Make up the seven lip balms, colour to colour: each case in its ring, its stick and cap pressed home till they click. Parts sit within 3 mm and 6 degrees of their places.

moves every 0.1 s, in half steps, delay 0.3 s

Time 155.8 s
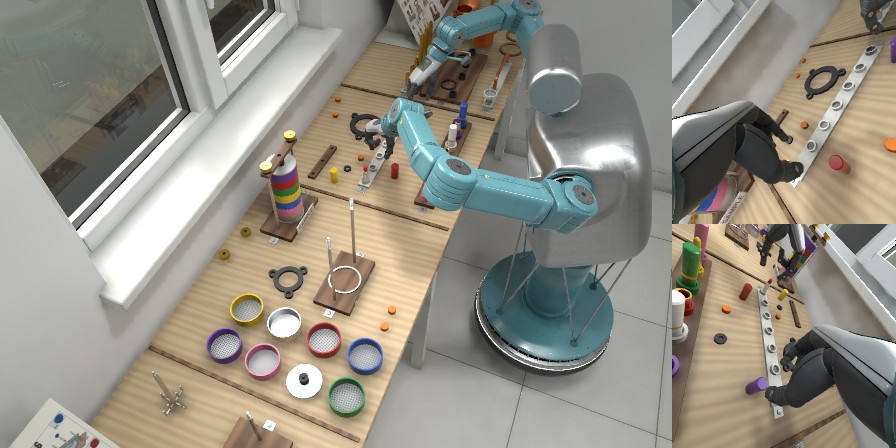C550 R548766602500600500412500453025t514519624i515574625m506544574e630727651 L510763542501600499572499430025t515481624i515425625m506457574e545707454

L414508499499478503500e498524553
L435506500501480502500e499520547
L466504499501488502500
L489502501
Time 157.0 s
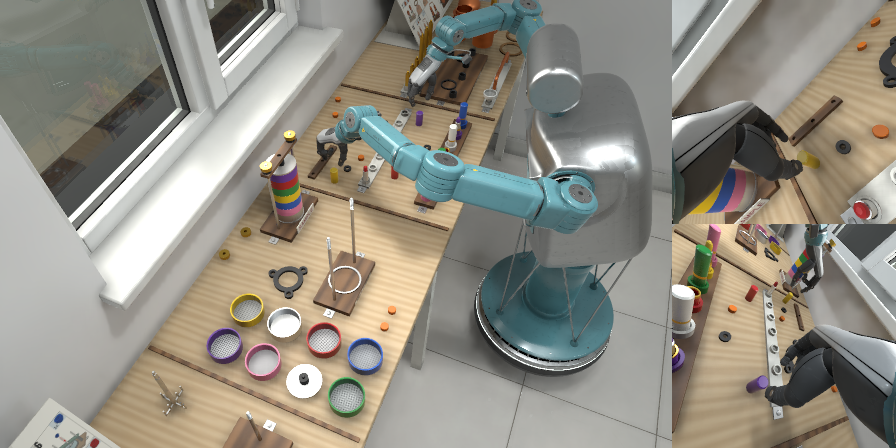C550 R548766602500600500414500450025t514519624i515574625m506544574e630727651 L479770541500600499587500450021t515478625i515427625m506457574e542717469

L500520500t499497500i499503500
L500506500t500497500i500503500
Lt500495500i500505500
Lt500496500i500505500
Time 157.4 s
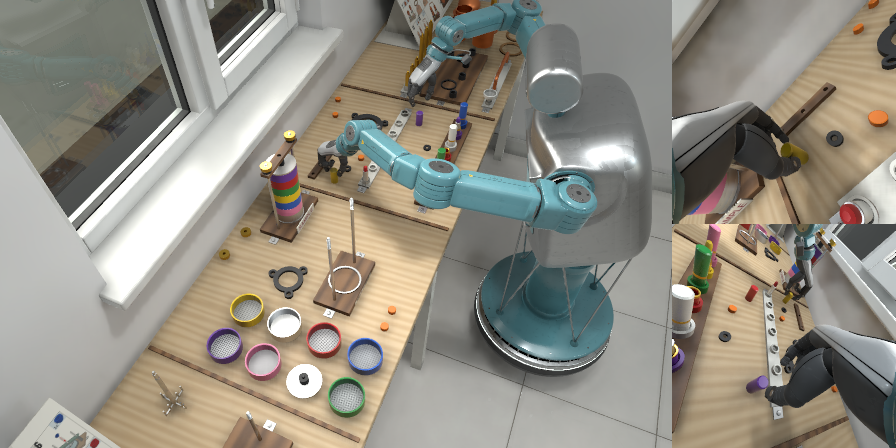C550 R548766602500600500414500450025t514519624i515574625m506544574e630727651 L479780541500600500587500450015t515474624i515430625m506457574e541723469

Lt500496500i500504500
Lt500501500i500501500
Lt501495498i501506498m500500499
L500498500t501489496i502512496m500500497
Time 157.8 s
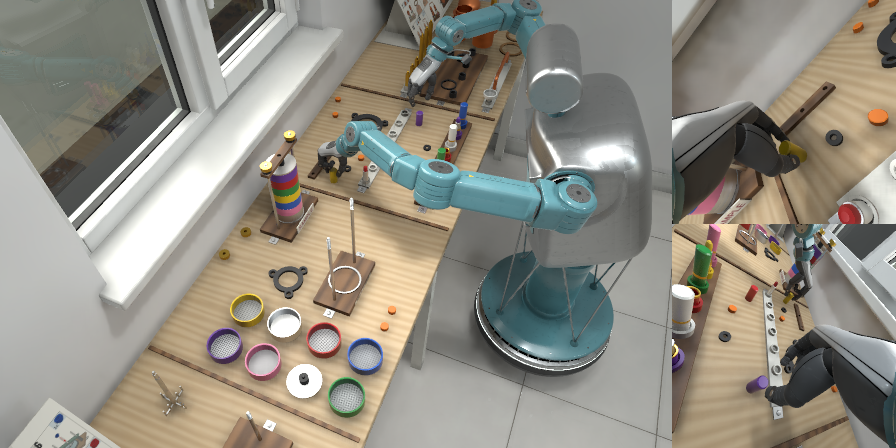C550 R548766602500600500414500450025t514519624i515574625m506544574e630727651 L479780541500600500587500450009t515470624i515434626m506457574e541724469

L500482500502508499500t501484495i502515495
L503460501502516499500m500500497
L517442503502520499500m500500497e503470483
L537432506500520500500m500500497
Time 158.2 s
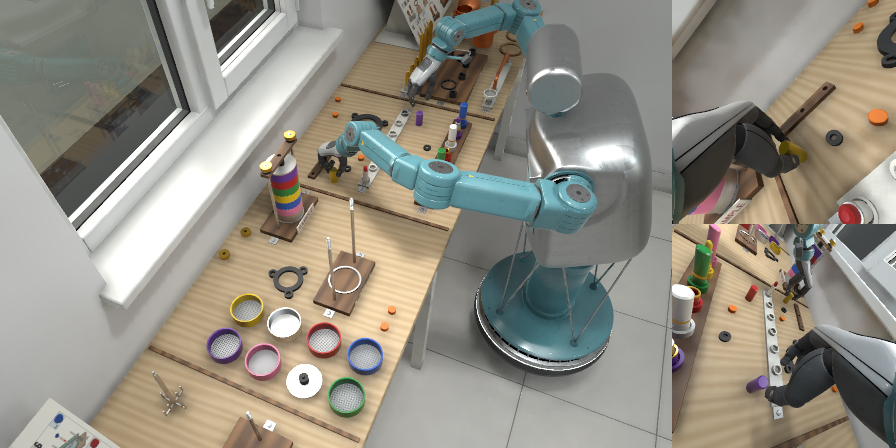C550 R548766602500600500414500450025t514519624i515574625m506544574e630727651 L479780541500600500586500449007t515469624i516437625m506457572e541724469

L562438511500520500500m500500497
L581450515500522500500
L596468516500522500500t502486496m500500497
L601478514500520500500e511464468
